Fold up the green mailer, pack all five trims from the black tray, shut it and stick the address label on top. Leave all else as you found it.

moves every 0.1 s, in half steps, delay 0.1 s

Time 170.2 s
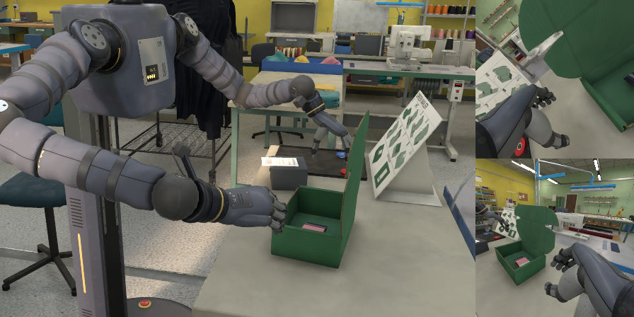C519 R509601455522575562594468506034t515522624i521571625m504572625r488572622l473574609e401553434 L566613578498600494406500535076t515499625i521407625m504407625r487407622l473409608e503585654

L533500599
L533502599503500500500
L532502601e480456559
L533500602501500499500
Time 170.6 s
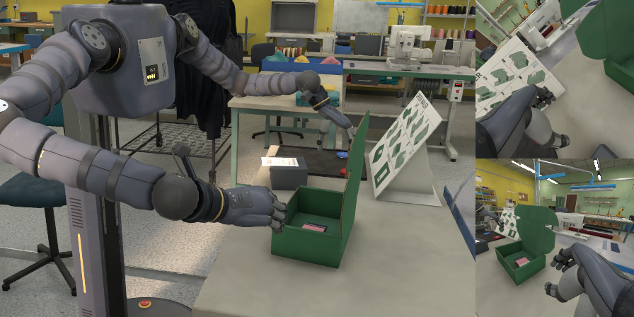C519 R509601455522575562594468506034t515522624i521571625m504572625r488572622l473574609e401553434 L574613600498600496406500535076t515499625i521407625m504407625r487407622l473409609e498578668

L533500602
L532502601501500499500
L533500599
L533500599503500500500
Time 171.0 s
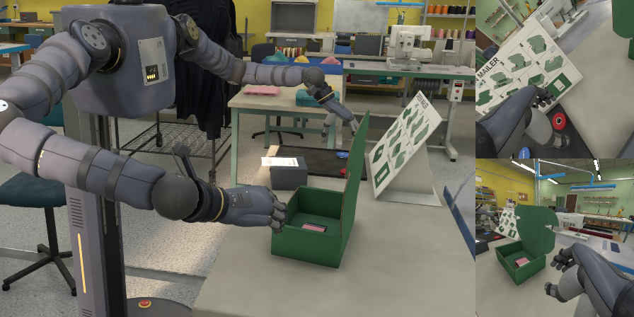C519 R509601456522575562594468506034t515522624i521571625m504572625r488572622l473574609e401553434 L582613625499600496407500535076t515499625i521407625m504407625r487407622l473409608e493566680

L532502601
L532500601501500499500
L532504601503500497500
L532512598
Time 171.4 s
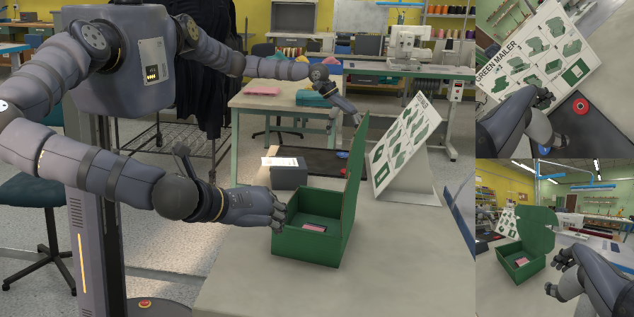C519 R509601455522575562594468506034t515522624i521571625m504572625r488572622l473574609e401553434 L589613645499600498407500536076t515499625i521407625m504407625r487407622l473409608e492562683

L532526595
L530540591503500500500
L525544579
L519540565
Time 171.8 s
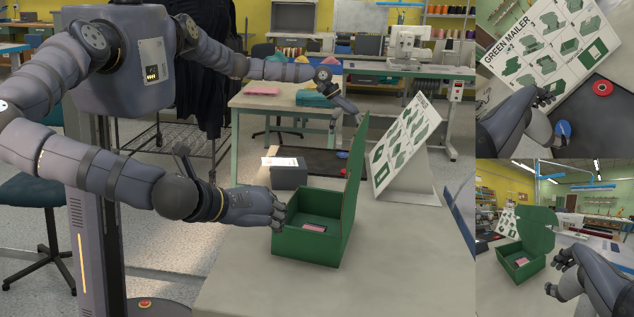C519 R509601456522575562594468506034t515522624i521571625m504572625r488572622l473574609e401553434 L595620666499600499407500536076t515499625i521407625m504407625r487407622l473409608e495564680

L512526538503498497500
L504510513
hold
hold
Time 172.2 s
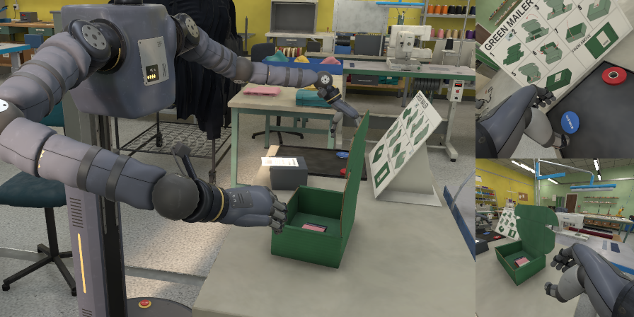C519 R509601456522575562594468506034t515522624i521571625m504572625r488572622l473574609e401553434 L598625673500600500406500535076t515499625i521407625m504407625r487407622l473409608e498567677

L500526503
L500554503
L500562500
L501556501t500496500i500504500m500504500r500504500l499503501
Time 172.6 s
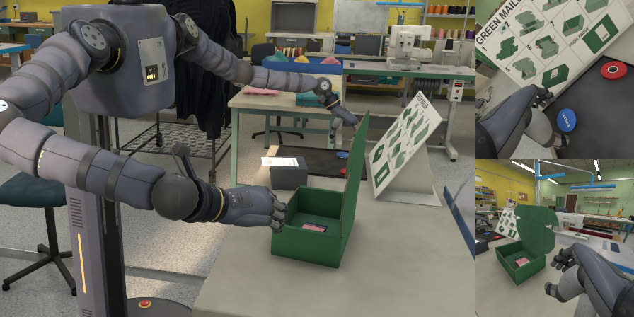C519 R509601456522575562594468506034t515522624i521571625m504572625r488572622l473574609e401553434 L598632673500600500406500535076t515499625i521407625m504407625r487407622l473409608e499569675

L500548500i500505500m500505500r500505500
L499538499t500496500i500505500m500505500r500505500
L500520500t500496500i500504500m500504500r500504500
Lt500495500m500501500r500502500
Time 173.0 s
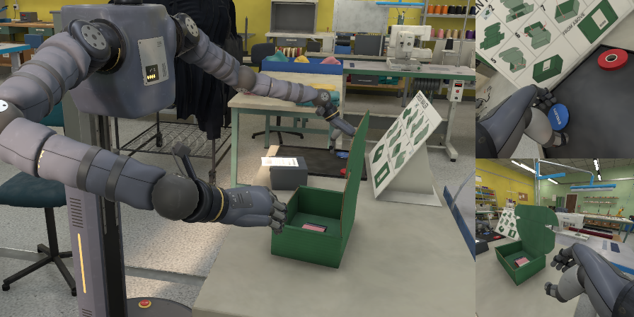C519 R509601455522575562594468506034t515522624i521571625m504572625r488572622l473574609e401553434 L597642673500600500406500535068t515495625i521412625m504412625r487412622l473414610e501573669

Lt500498500m500501500l500497499
Lt500496500i500503500m500502500r500506500l500503499
Lt501489500i500507500m500505500r500507500l500504499
Lt500494500i500507500m500507500r500507500l499502499
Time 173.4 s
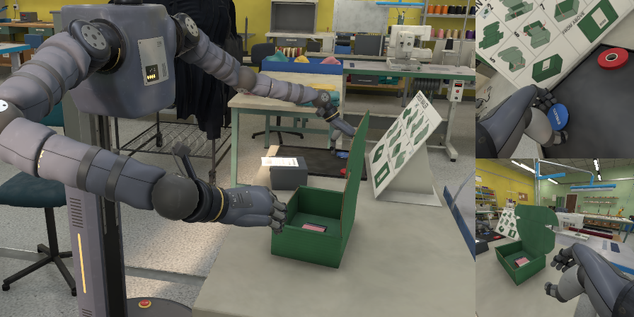C519 R509601455522575562594468506034t515522624i521571625m504572625r488572622l473574609e401553434 L598642673500600500406500535061t515491625i521416625m504414625r487416622l473416610e501574669

Lt500490500i500511500m500512500r500505500l499508499
Lt500496500i500503500m500501500l500503500
Lt501487498i500506499m500500499l500502500
Lt502478496i500508499m500500499
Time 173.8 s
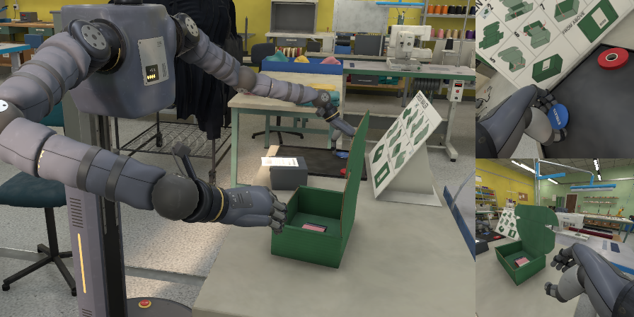C519 R509601455522575562594468506034t515522624i521571625m504572625r488572622l473574609e401553434 L598642673500600500406500535051t515487625i521421626m504421626r487422622l473422609e501574669

Li500510499m500503499
Lt501480496i500515498m500508499r500503500l500503500
L500492500i499517498r500504500
L500482500l500503500
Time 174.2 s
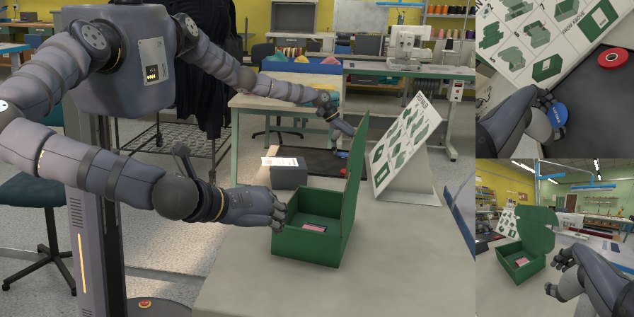C519 R509601456522575562594468506034t515522624i521571625m504572625r488572622l473574609e401553434 L598642673500600500406500535048t515482624i521419625m504420625r487424622l473422609e501574669

L500462500t501480496i499516498
L499450499
L499464501
hold
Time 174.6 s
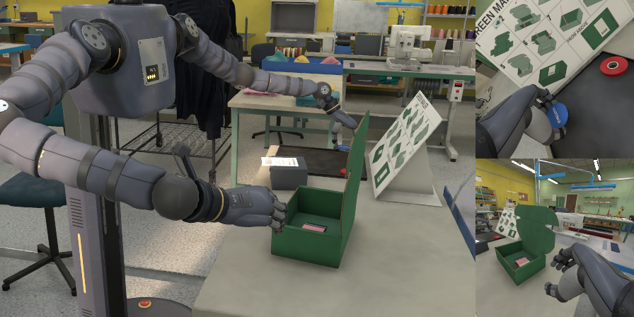C519 R509601456522575562594468506034t515522624i521571625m504572625r488572622l473574609e401553434 L598634673500600500406500535048t515483624i521420626m503420625r487426622l473424609e499571673

hold
L501500499
L500494497
L496470487
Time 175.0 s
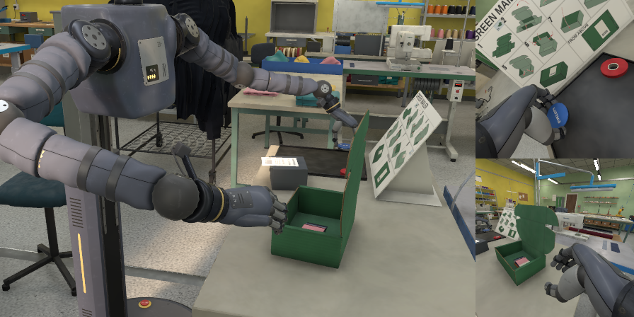C519 R509601456521575562594468506034t515522624i521571625m504572625r488572622l473574609e401553434 L598633673500600500406500535048t515483624i521420626m503420625r487427622l473424609e499570673

L489444474e480472534
L485424459e478460541
L482420447
L478436429
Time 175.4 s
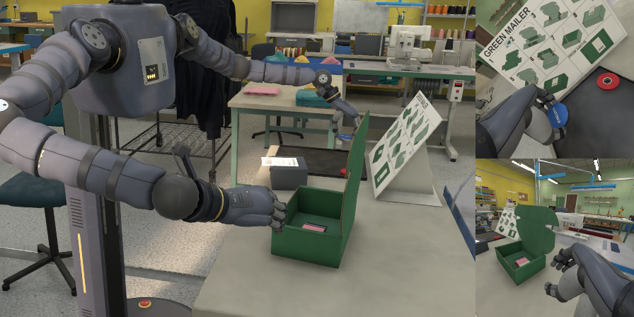C519 R509601456522575562594468506034t515522624i521571625m504572625r488572622l473574609e401553434 L595620666501600500406500535048t515483624i521420626m503421625r487427622l473424609e495565679

L474456413
L471478405
L470492404
L468498399
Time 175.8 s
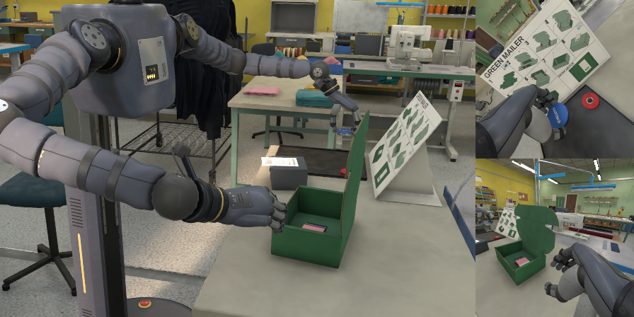C519 R509601455521575562594468506034t515522624i521571625m504572625r488572622l473574609e401553434 L589612647501600501406500535048t515483624i521420626m503421625r487427622l473424609e492560684

L470500398499500501500
L470500401
L470498401499502501500
L468498399
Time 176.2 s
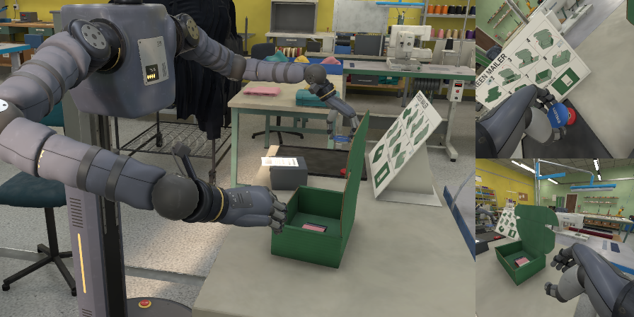C519 R509601456521575562594468506034t515522624i521571625m504572625r488572622l473574609e401553434 L581612622500600500406500535048t515483624i521420626m503421625r487427622l473424609e495567679

L468498399
L468500399
L470500401
L470498401
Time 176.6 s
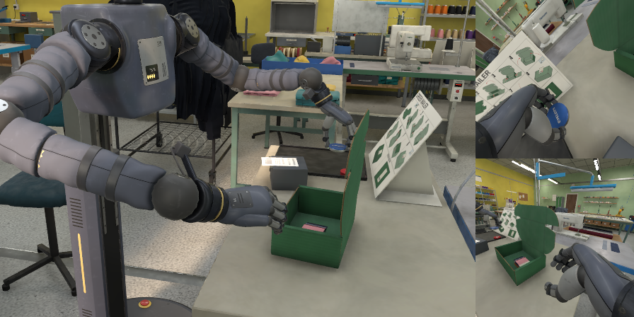C519 R509601456522575562594468506034t515522624i521571625m504572625r488572622l473574609e401553434 L575612602500600500407500535048t515483624i521420626m503421625r487427622l473424609e498573672

L470498401
L470500401
L468500399
L468500399
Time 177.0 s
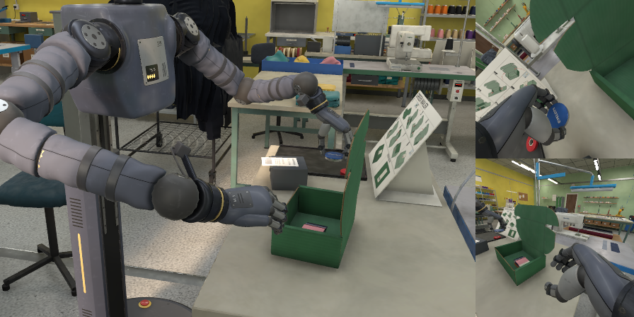C519 R509601456522575562594468506034t515522624i521571625m504572625r488572622l473574609e401553434 L568612580500600500407500536048t515483624i521420626m503421625r487427622l473424609e503582658

L468500399
L470500401
L470498401
L468498399e518508415
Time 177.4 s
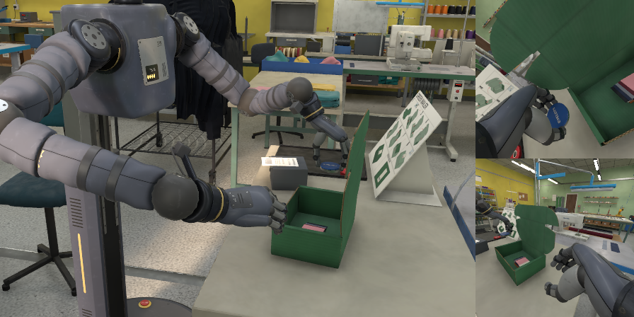C519 R509601455522575562594468506034t515522624i521571625m504572625r488572622l473574609e401553434 L561612558500600500407500535048t515483624i521420626m503421625r487427622l473424609e507588640

L468502402
L473520409
L475542423500500500500
L485572453
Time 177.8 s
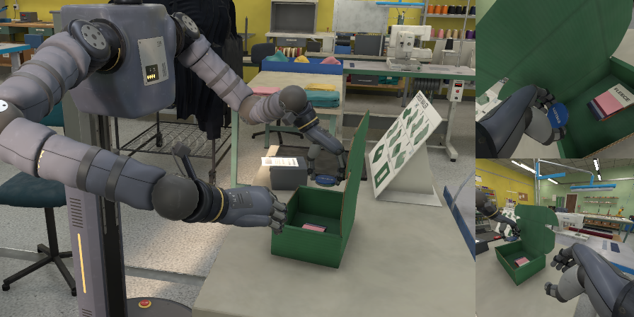C519 R509601455522575562594468506034t515522624i521571625m504572625r488572622l473574609e401553434 L555615537500600500407500536048t515483624i521420626m503421625r487427622l473424609e509590622

L495594483
L500596500
L499588504e479518507
L500564503e486510506
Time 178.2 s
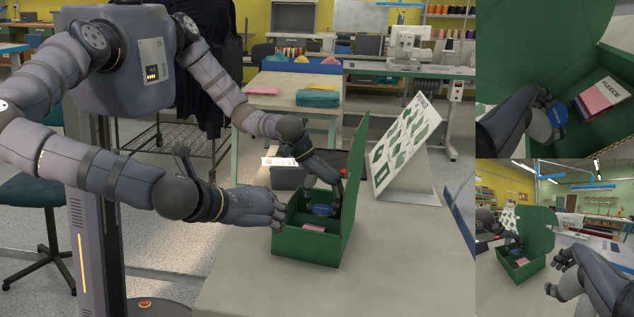C519 R509601456522575562594468506034t515522624i521571625m504572625r488572622l473574609e401553434 L554634533500600500407500536048t515483624i521420626m503421625r487427622l473424609e504595617

L500538503t501485497i499511498m501505499e491506503
L500518500t500495500i500504500m500502500
L499508501t500501500i500499500m500499500r500499500l500499500
Lt500502500i500498500m500498500r500497500l500497500
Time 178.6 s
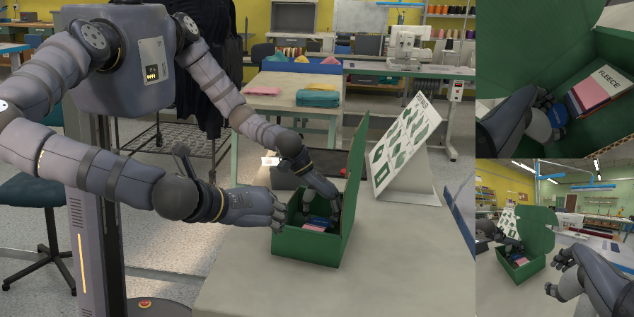C519 R509601455522575562594468506034t515522624i521571625m504572625r488572622l473574609e401553434 L554642533500600500407500536050t515484624i521419625m503420625r487427622l473424609e502597618

Lt500502500i500496500m500496500r500496500l500496500
Lt500503500i500496500m500496500r500495500l500495500
Lt500507500i500494500m500495500r500489500l500490500
Li500498500
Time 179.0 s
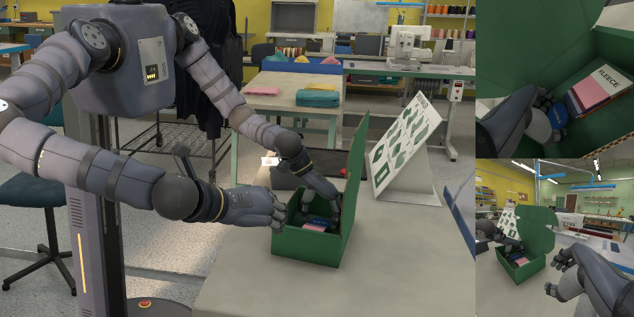C519 R509601455522575562594468506034t515522624i521571625m504572625r488572622l473574609e401553434 L553642533500600500407500536057t515487624i521415626m503416625r487422622l473419609e502597618

hold
hold
hold
hold
L500470500
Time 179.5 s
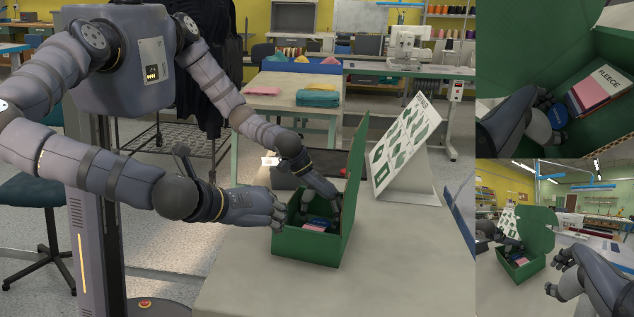C519 R509601455522575562594468506034t515522624i521571625m504572625r488572622l473574609e401553434 L553642533500600500407500536064t515493624i521413626m503414625r487413622l473412609e502597618

L500438500
L501414501
L500404503t500502500i500498500m501498500r500497500l500497499
L506404514500498500500
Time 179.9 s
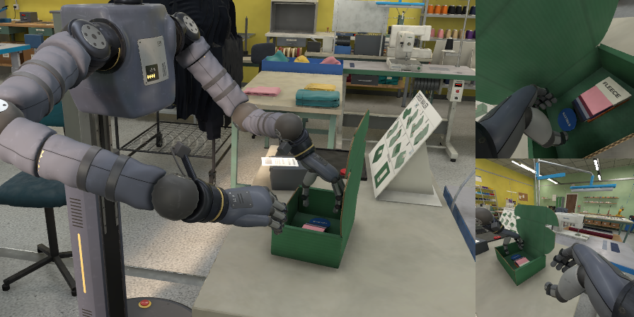C519 R509601455522575562594468506034t515522624i521571625m504572625r488572622l473574609e401553434 L554627533500600499406500535064t515493624i521413626m503413625r487413622l473412609e504595618

L514414531t500502500r500498500e530472516
L525448560501496501500m500499500e521478541
L535480587501494501500e506488564
L537498598500492500500e496492576
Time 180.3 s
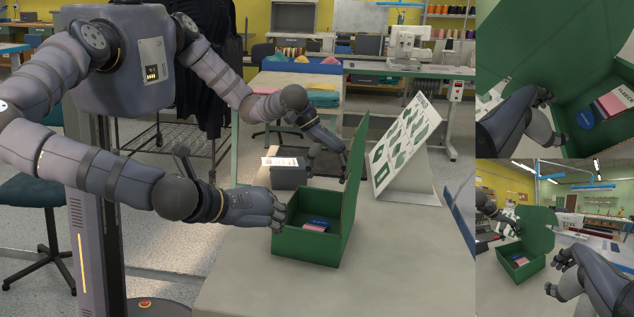C519 R509601455522575562594468506034t515522624i521571625m504572625r488572622l473574609e401553434 L558612543500600500406500533068t515495624i521412626m504412625r487411622l473409608e510590622

L540502598500492500500
L539502597500492500500
L537502595500492500500
L539502597500492500500
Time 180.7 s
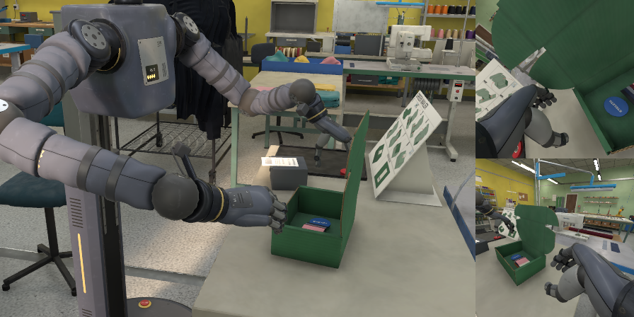C519 R509601455522575562594468506034t515522624i521571625m504572625r488572622l473574609e401553434 L568613567500600500404500526068t515495624i521412626m504411625r487411622l473409608e507587643

L540502598500494500500
L539502597500492500500
L539500597500492500500
L539500597500492500500e485470556
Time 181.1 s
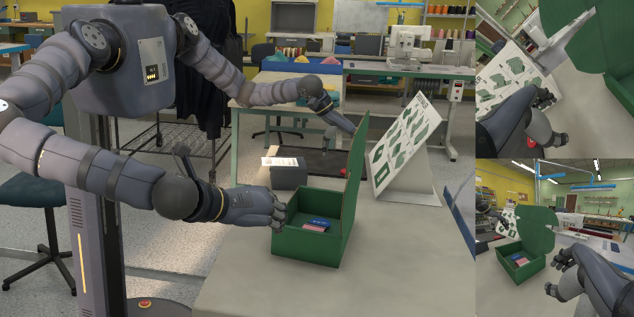C519 R509601456522575562594468506034t515522624i521571625m504572625r488572622l473574609e401553434 L575613586500600500402500522068t515495624i521412626m504411625r487411622l473409608e505584653

L539502597500492500500e487468552
L537508595500492500500
L537516595500492500500
L536530591500492500500
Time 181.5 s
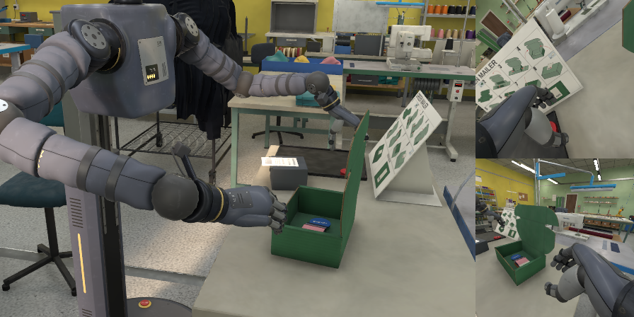C519 R509601455522575562594468506034t515522624i521571625m504572625r488572622l473574609e401553434 L584614607500600499401500516068t515495624i521412626m504411625r487411622l473409608e501577665

L535540587501494499500
L530542574501494499500
L523538558500494500500
L511524531
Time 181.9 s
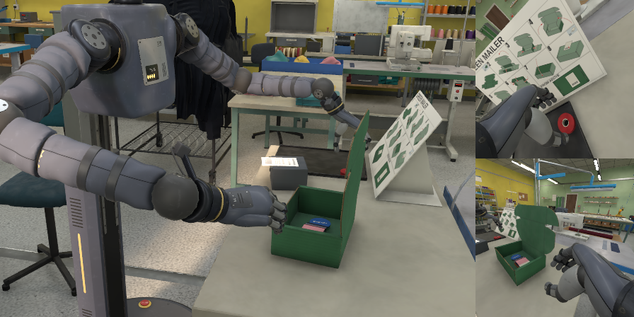C519 R509601456522575562594468506034t515522624i521571625m504572625r488572622l473574609e401553434 L591623625500600500401500511068t515495624i521412626m504411625r487411622l473409608e498575670

hold
L500498500
L500498500
L500504500
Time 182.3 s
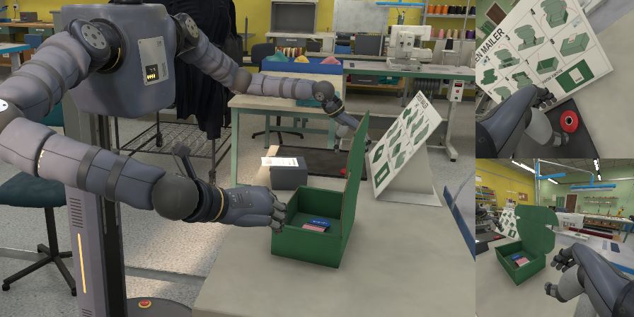C519 R509601455522575562594468506034t515522624i521571625m504572625r488572622l473574609e401553434 L592625628500600500401500510068t515495624i521412626m504411625r487411622l473409608e498575670

L501528501
L501552501
L501560501
L501558499t500497500i500503500m500503500r500503500l500503501
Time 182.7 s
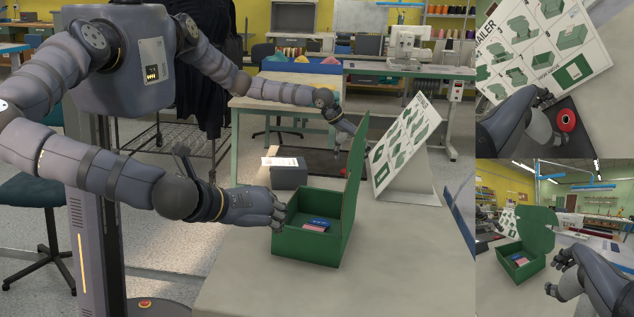C519 R509601456522575562594468506034t515522624i521571625m504572625r488572622l473574609e401553434 L593634628500600500401500510068t515495624i521412626m504411625r487411622l473409608e497579668

L500548500t500494500i500502500m500502500
L500538500t500498500i500502500m500502500
L500520503t500493500i500503500m500502500
L500506500t500501500i500501500m500501500
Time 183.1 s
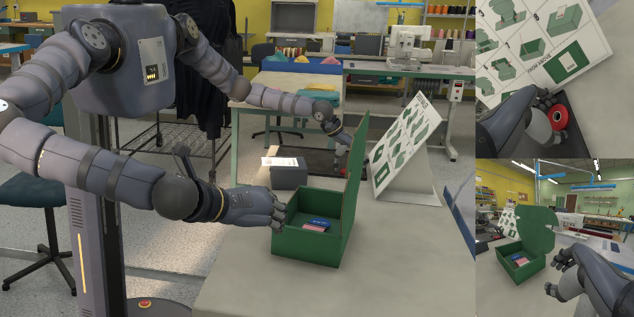C519 R509601455522575562594468506034t515522624i521571625m504572625r488572622l473574609e401553434 L593642628500600500401500510062t515491624i521414626m504413625r487413622l473411609e497581665

hold
Lt500497500i500504500m500504500r500504500l500503500
Lt500489500i500511500m500512500r500512500l500511500
Li500511500m500512500r500512500
Lt500498500i500501500m500501500r500506500l500506499
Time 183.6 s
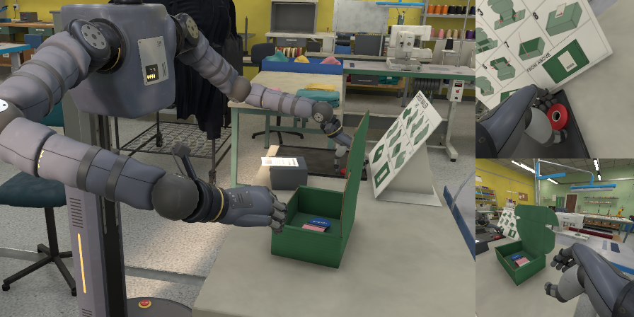C519 R509601455522575562594468506034t515522624i521571625m504572625r488572622l473574609e401553434 L593642628500600500401500510053t515487625i521419626m504418625r487418622l473416610e497582665

Lt501491498i500503499m500498499
Lt502482497i500507499m500500499
L500498500t502480496i500511498m500504499
L500492500t501480496i499515498m500508499r500501500
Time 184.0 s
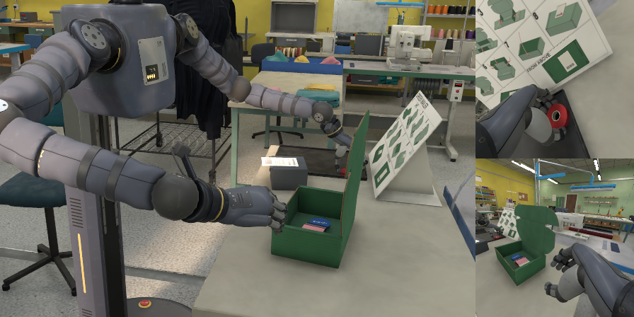C519 R509601455522575562594468506034t515522624i521571625m504572625r488572622l473574609e401553434 L593642628500600500401500510048t515483624i521420625m504420625r487424622l473422609e497582665

L500482500r500503500l500503500
L500462500
L500450500t502480496i500515498
L499464501
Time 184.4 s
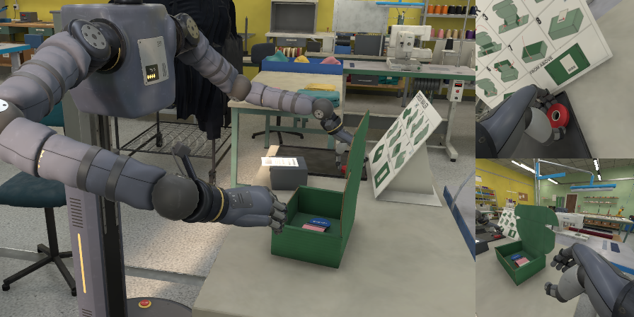C519 R509601456522575562594468506034t515522624i521571625m504572625r488572622l473574609e401553434 L593638628500600500401500510046t515482624i521420625m504421625r487426622l473424609e497580666

hold
L500500500
hold
hold
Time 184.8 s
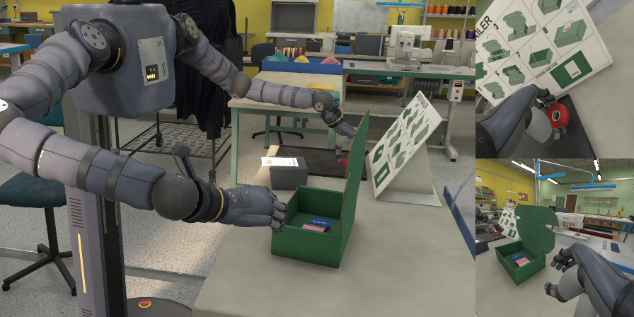C519 R509601455522575562594468506034t515522624i521571625m504572625r488572622l473574609e401553434 L593633628500600500401500510046t515482624i521420625m504421625r487427622l473425609e497579668

hold
L496472487500502500500
L490442473500504500500
L485422462500506500500
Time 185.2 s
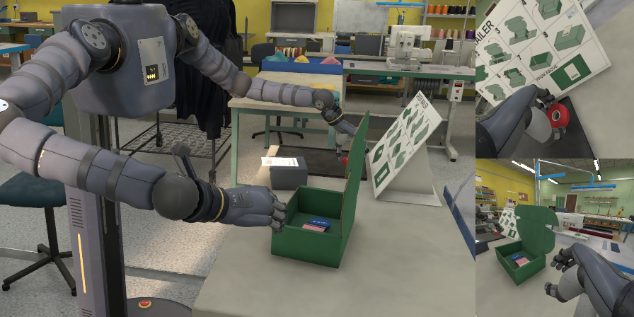C519 R509601456521575562594468506034t515522624i521571625m504572625r488572622l473574609e401553434 L592629626500600500401500511046t515482624i521420625m504421625r487427622l473425609e497578668

L479418450500506500500e514478506
L471434433500506500500e517488495
L465456419501508501500
L463478408501508501500
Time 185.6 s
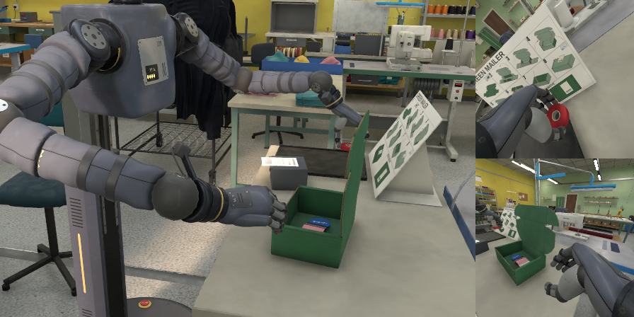C519 R509601456522575562594468506034t515522624i521571625m504572625r488572622l473574609e401553434 L587614613500600500401500516046t515482624i521420625m504421625r487427622l473425609e500575669

L464492403500508500500
L461500403499508501500
L461498403499506501500
L460500405500506500500
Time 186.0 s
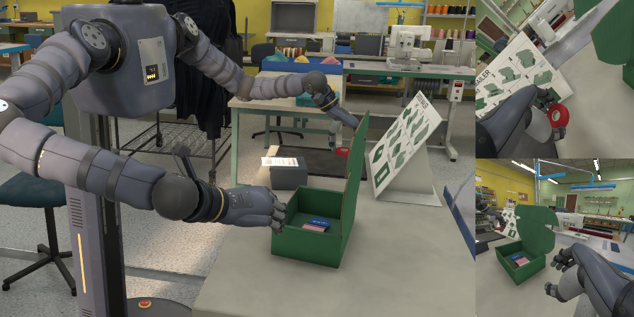C519 R509601456522575562594468506034t515522624i521571625m504572625r488572622l473574609e401553434 L577612590500600500402500522046t515482624i521420625m504421625r487427622l473425609e504581657

L461500403500508500500
L461500403500508500500
L461498403500506500500
L460498405500506500500e516514434
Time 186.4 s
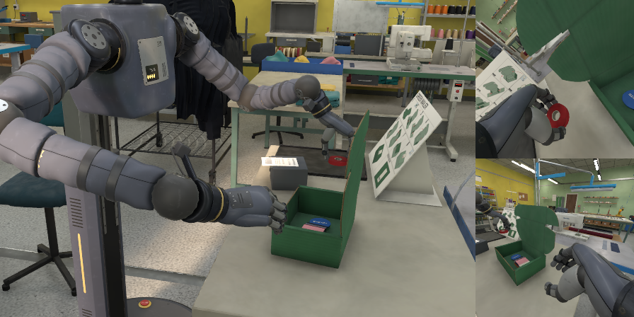C519 R509601455522575562594468506034t515522624i521571625m504572625r488572622l473574609e401553434 L569612571500600500404500526046t515482624i521420625m504421625r487427622l473425609e507585647

L460498405500508500500e515510432
L461500403499508501500e511512428
L461502403499506501500e508510425
L461508406500506500500
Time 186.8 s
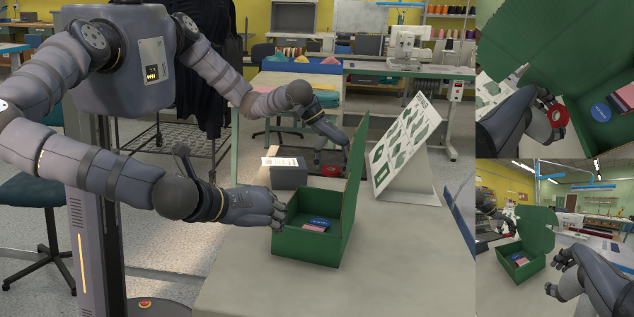C519 R509601456522575562594468506034t515522624i521571625m504572625r488572622l473574609e401553434 L560612549500600500405500531046t515482624i521420625m504421625r487427622l473425609e510588632

L464520415500506500500
L475554440500506500500
L489584472
L496594493
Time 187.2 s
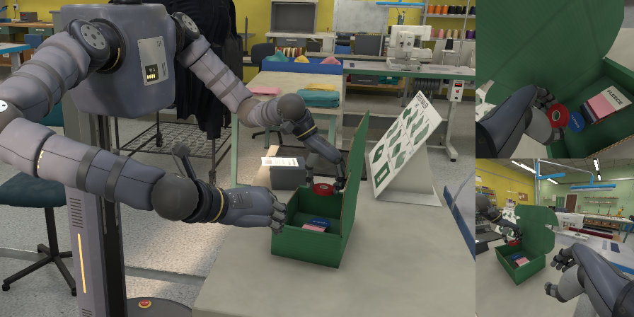C519 R509601455522575562594468506034t515522624i521571625m504572625r488572622l473574609e401553434 L554620533500600500406500535046t515482624i521420625m504421625r487427622l473425609e508591618

L499586501
L499564501
L500538500t502485498i499511499m500505499
L500518500t500495500i500504500m500502500e500500503
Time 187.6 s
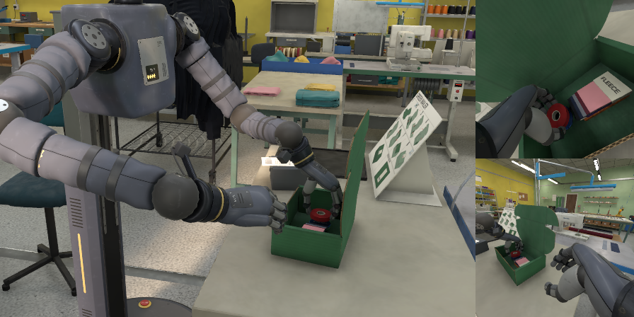C519 R509601456522575562594468506034t515522624i521571625m504572625r488572622l473574609e401553434 L554636533500600500407500536046t515482624i521420625m504421625r487427622l473425609e503596618

Lt500501500i500499500m500499500r500499500l500499500
Lt500502500i500498500m500498500r500497500l500497500
L501500501t500503500i500496500m500496500r500496500l500496500
Lt500503500i500496500m500495500r500495500l500495500
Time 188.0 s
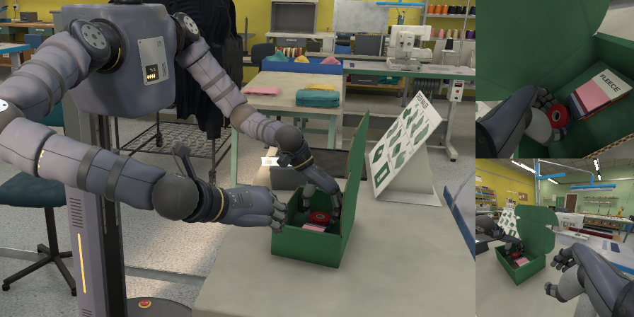C519 R509601456522575562594468506034t515522624i521571625m504572625r488572622l473574609e401553434 L554638533500600500407500536052t515485624i521418626m504419625r487424622l473422609e503596618

Lt500508500i500494500m500494500r500489500l500491501
Li500497500m500496500r500490500
Lt500505500
L499490501l500497499
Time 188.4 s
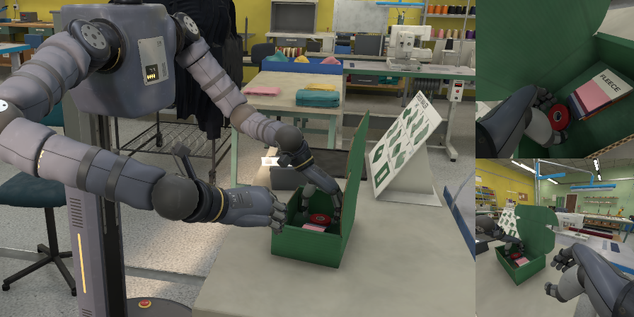C519 R509601455522575562594468506034t515522624i521571625m504572625r488572622l473574609e401553434 L554638533500600500407500535063t515492624i521413626m504414625r487414622l473413610e503596618

L499464501
L501436501
L501414501
L503408509496500501500t500494500i500505500m500506500r500506500l500507500
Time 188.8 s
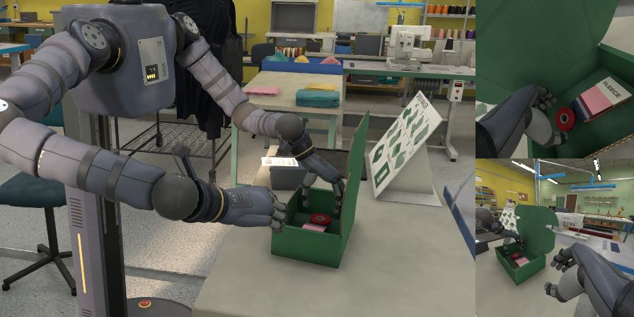C519 R509601455522575562594468506034t515522624i521571625m504572625r488572622l473574609e401553434 L554628533500600500406500535064t515493624i521413626m504414625r487413622l473411609e504595618

L510416527484500507500t500488500i500511500m500512500r500512500l500513500
L515434544474500511500t500488500i500511500m500512500r500512500l500512500e508488557
L519454554469500511500t500489500i500511500m500505500r500506500l500505500
L521466558467500512500t500497500i500506500m500505500r500505500l500504500
